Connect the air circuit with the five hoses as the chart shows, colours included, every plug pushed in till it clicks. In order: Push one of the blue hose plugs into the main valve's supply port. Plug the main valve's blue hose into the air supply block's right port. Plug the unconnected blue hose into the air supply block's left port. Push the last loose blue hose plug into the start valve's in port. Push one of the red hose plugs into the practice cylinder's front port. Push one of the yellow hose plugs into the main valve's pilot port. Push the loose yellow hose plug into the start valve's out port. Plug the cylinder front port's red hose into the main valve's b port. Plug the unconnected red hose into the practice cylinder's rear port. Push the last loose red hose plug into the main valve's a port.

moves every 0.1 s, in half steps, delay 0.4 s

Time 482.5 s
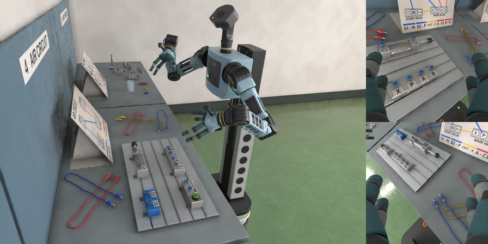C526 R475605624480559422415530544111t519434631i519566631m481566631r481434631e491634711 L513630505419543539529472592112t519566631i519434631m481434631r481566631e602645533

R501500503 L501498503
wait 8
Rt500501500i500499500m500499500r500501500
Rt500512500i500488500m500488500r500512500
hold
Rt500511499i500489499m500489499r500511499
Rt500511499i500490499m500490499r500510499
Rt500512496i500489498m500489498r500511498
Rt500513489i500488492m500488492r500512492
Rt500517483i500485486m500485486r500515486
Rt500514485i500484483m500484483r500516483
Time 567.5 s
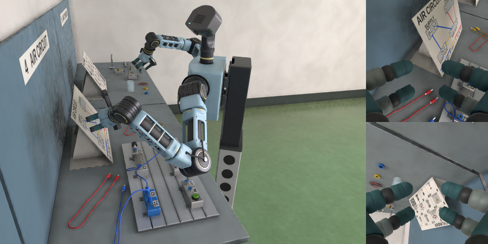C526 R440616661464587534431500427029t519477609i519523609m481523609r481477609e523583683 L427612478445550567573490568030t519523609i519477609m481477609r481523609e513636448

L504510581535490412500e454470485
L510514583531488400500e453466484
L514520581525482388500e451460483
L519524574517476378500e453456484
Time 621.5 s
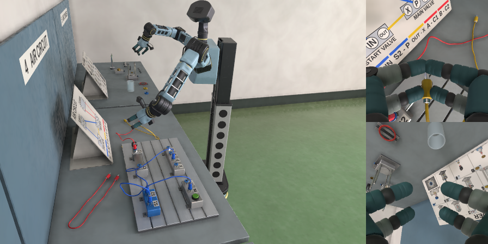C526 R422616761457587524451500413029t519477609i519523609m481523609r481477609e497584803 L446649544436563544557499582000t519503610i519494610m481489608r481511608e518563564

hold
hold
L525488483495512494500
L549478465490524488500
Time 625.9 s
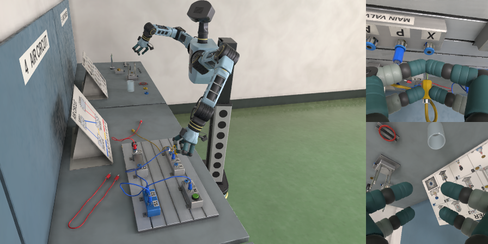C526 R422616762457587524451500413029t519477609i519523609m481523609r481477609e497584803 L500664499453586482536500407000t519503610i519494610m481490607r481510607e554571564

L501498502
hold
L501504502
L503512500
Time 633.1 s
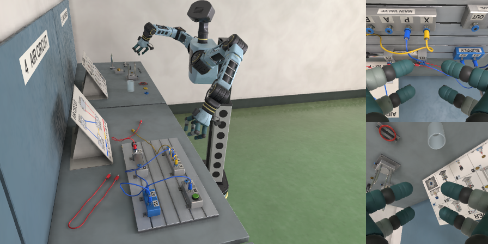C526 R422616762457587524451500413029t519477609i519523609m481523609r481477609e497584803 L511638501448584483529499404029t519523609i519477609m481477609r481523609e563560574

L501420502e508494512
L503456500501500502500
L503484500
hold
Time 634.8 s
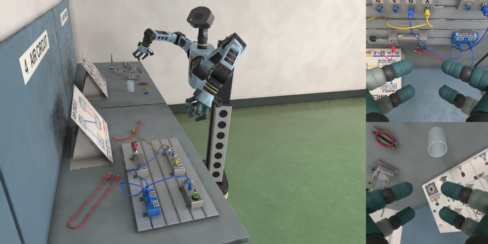C526 R422628762457587524451500413029t519477609i519523609m481523609r481477609e497595803 L511622501447583484529500404030t519523609i519477609m481477609r481523609e563562581

hold
hold
hold
L494500505503498503500
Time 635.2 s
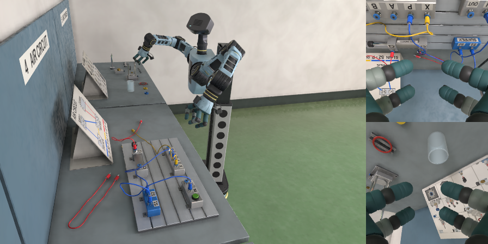C526 R422634762456587524451500413029t519477609i519523609m481523609r481477609e497601803 L511627501447584484529500404030t519523609i519477609m481477609r481523609e563568582

L471496512510494505500
L437492528522486510500
L396492548537476513500
L360494573554466517500
L331500601573458517500
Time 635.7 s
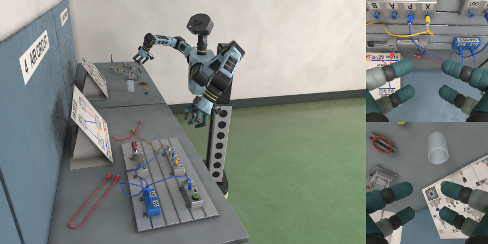C526 R422634762457587524451500413029t519477609i519523609m481523609r481477609e497601803 L509627502447583485530502405030t519523609i519477609m481477609r481523609e563568582

L315510631590452512500e429484482
L310520659606446504500e422488480
R501500502 L318532684618440493500e416494480
L333540702628438480500e412498481
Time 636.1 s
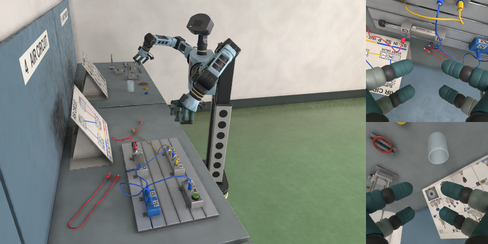C526 R422634762457587524451500413029t519477609i519523609m481523609r481477609e497601803 L488626512442581497545529415030t519523609i519477609m481477609r481523609e554565580

L357546711632438466500e413506482
L384546711630440454500e418512481
L413542699622444445500e425516483
L437536681609452440500e434518485
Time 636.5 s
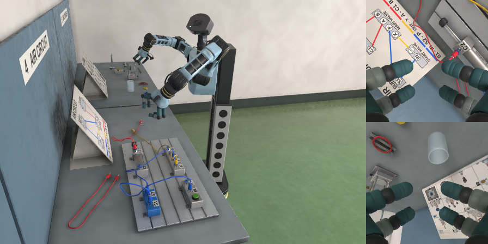C526 R422634762457587524451500413029t519477609i519523609m481523609r481477609e497602803 L457631541439575528567567468030t519523609i519477609m481477609r481523609e540563578

L459528654595460442500e444520485
L474522623577470449500e457520487
L485514587555478463500e468516491
L493508551533488477500e481512493
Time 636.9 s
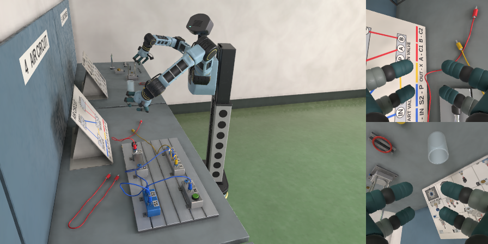C526 R422634762457587524451500413029t519477609i519523609m481523609r481477609e497602803 L439638575445561557584541536030t519523609i519477609m481477609r481523609e527564575

L498502525
hold
hold
L503498500
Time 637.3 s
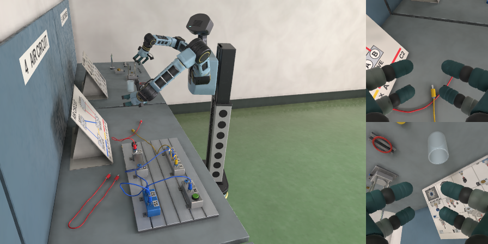C526 R422634762457587524451500413029t519477609i519523609m481523609r481477609e497602803 L436641592450552569583505556030t519523609i519477609m481477609r481523609e521566574

L503498500500500500500
L503500500
L503522500
L503550500
L503584500
L502606499
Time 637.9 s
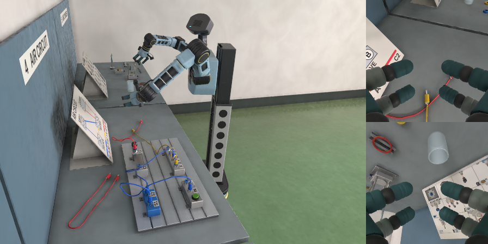C526 R422634762457587524451500413029t519477609i519523609m481523609r481477609e497602803 L435641594451550571582500557030t519523609i519477609m481477609r481523609e520567574

L502618499
L503620500
L503608500
L504590499
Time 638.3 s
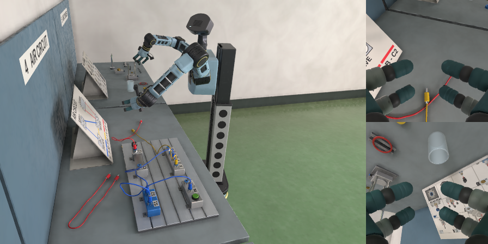C526 R422634762457587524451500413029t519477609i519523609m481523609r481477609e497602803 L435650594451550571582500557030t519523609i519477609m481477609r481523609e519571571

L504558499
L504530499
hold
L501500502
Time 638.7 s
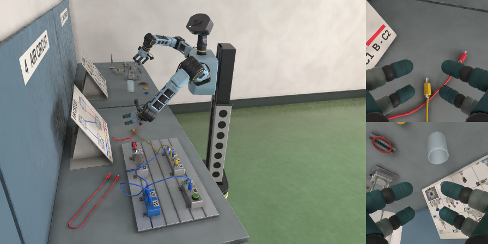C526 R422634762457587524451500413029t519477609i519523609m481523609r481477609e497602803 L435672594451550572582500557030t519523609i519477609m481477609r481523609e513588562

hold
hold
L497508508500492500500t500495500i500505500m500505500r500495500
L493520517500486500500
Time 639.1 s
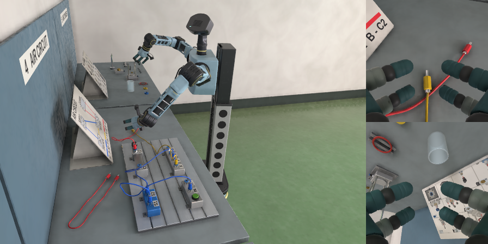C526 R422634762457587524451500413029t519477609i519523609m481523609r481477609e497602803 L436676594451550571582500557030t519523609i519477609m481477609r481523609e513591561

L491532521500486500500t500495500i500505500m500505500
L493536519500488500500t500499499i500502499m500502499r500498499
L495534512t500497498i500506497m500505497r500495497
L497528505t500499499i500502499m500502499r500499499
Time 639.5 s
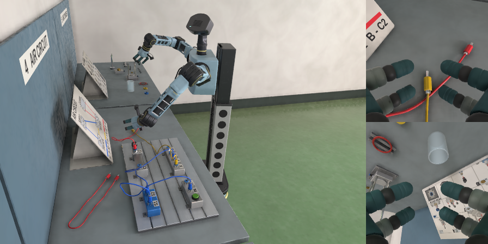C526 R422634762457587524451500413029t519477609i519523609m481523609r481477609e497602803 L435677594449550570581500559025t519521609i519479609m481479609r481521609e513591561

L495518497t500497499i500504498m500504498r500497499
L488508489t500500502i500498502m500498502r500501502
L481504484m500498502
L479504481t500501501
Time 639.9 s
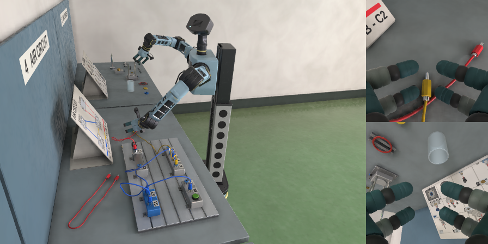C526 R422634762457587524451500413029t519477609i519523609m481523609r481477609e497602803 L433682597445550567577500564016t519517608i519484608m481484608r481516607e514596560

L481504484
L487506488
L492506494
L497506497
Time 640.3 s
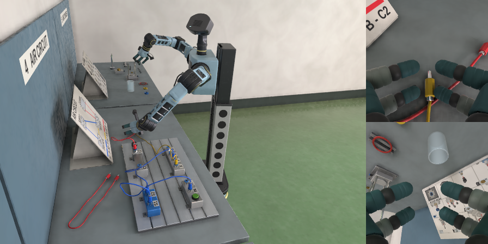C526 R422634762457587524451500413029t519477609i519523609m481523609r481477609e497602803 L431684595445550567577500564017t519517609i519484609m481484609r481517608e512599560

hold
hold
hold
Lt500495500i500505500m500505500r500495500
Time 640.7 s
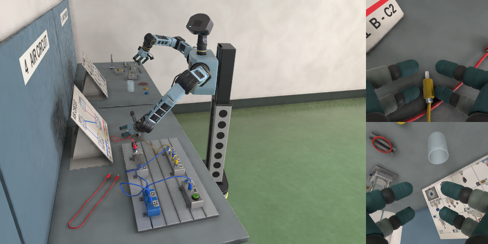C526 R422634762457587524451500413029t519477609i519523609m481523609r481477609e497601803 L428686593445550567577500564017t519517609i519483609m481483609r481517609e509600560

hold
Lt500495500i500505499
Lt500495500i500505499m500505500r500495500
Lt500495500i500505500m500499500r500501500
Lt500495500i500505500m500499500r500501500
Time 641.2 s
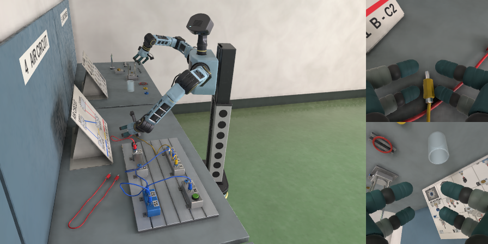C526 R422634762457587524451500413029t519477609i519523609m481523609r481477609e497601803 L428686593445550567577500564016t519516609i519484609m481484609r481517609e509600560

Lt500495500i500505500
Lt500495500i500505500
Lt500495500i500505500
Lt500495499i500506499
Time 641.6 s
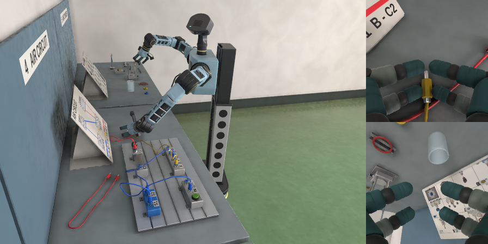C526 R422634762457587524451500413029t519477609i519523609m481523609r481477609e497602803 L428686593445550566577500564001t519508609i519491609m481487609r481514609e509600560

Li500507499
Lt500497497i500505496m500502499r500498499
Lt500493494i500510491m500507496r500493496
Lt500490491i500515486m500512492r500488492
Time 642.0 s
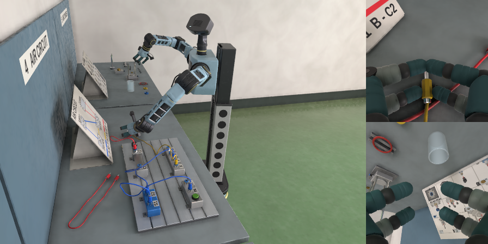C526 R422634762457587524451500413029t519477609i519523609m481523609r481477609e497602803 L428686593445550566577500564000t519504611i519493612m481487609r481514609e509600560

Lt500488489i500517483m500515489r500485489
hold
Li500516485
hold
hold
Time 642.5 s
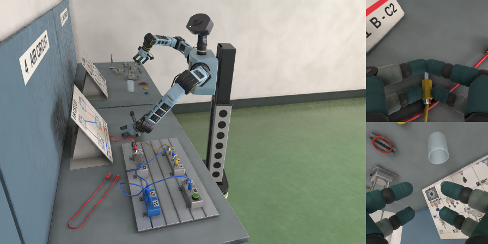C526 R422634762457587524451500413029t519477609i519523609m481523609r481477609e497602803 L428686593445550566577500564000t519504610i519494610m481489608r481512608e509600560

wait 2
L503486500497504500500
L504468499493510495500
L507444496487516491500
L512428492481522487500
L518420484480524486500
L523426478480524486500
L518448481485518489500
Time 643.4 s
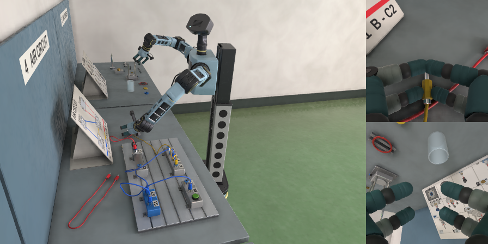C526 R422634762457587524451500413029t519477609i519523609m481523609r481477609e497602803 L428684593446552567578500562000t519504609i519494610m481489608r481512608e509598561

hold
L505490496
hold
hold
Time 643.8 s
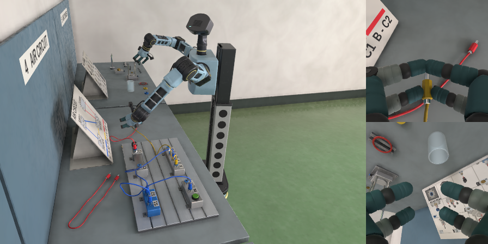C526 R422634762457587524451500413029t519477609i519523609m481523609r481477609e497601803 L431671590460564566586500551000t519504609i519494610m481489608r481512608e506581568

hold
L517474483489510496500
L531450463479520491500
L548432440471530488500
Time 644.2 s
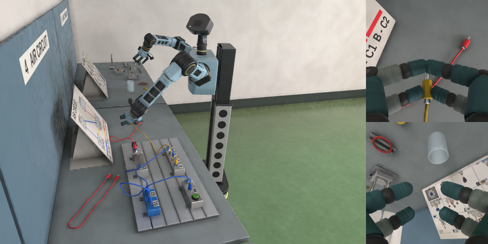C526 R422634762457587524451500413029t519477609i519523609m481523609r481477609e497602803 L432669589464566566587500549000t519504609i519494610m481489608r481512608e505580569

L558430426468534488500e513452531
L567434413467534486500e523462520
L573442400465534488500e532476507
L579450392467534489500e533484501
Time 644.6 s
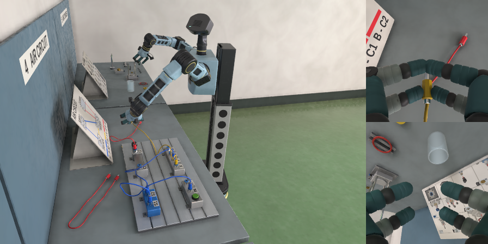C526 R422634762457587524451500413029t519477609i519523609m481523609r481477609e497602803 L435665585469571564590501543000t519504609i519494610m481489608r481512608e506574573

L582458390467534492500e538494491
L581466388467534492500e535496491
L582472387466532495500e532496491
L584478386468532496500e536502487
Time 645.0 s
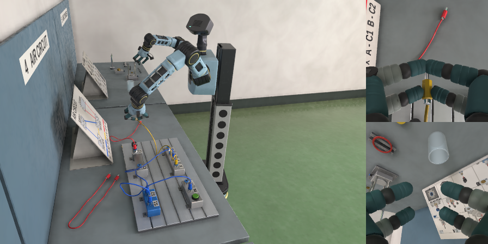C526 R422634762457587524451500413029t519477609i519523609m481523609r481477609e497602803 L444656573484582555596501527000t519504609i519494610m481489608r481512608e510569575

L584482386467530499500e539504487
L584488386467530499500e536508487
L582492384467530499500
L582496384467530502500
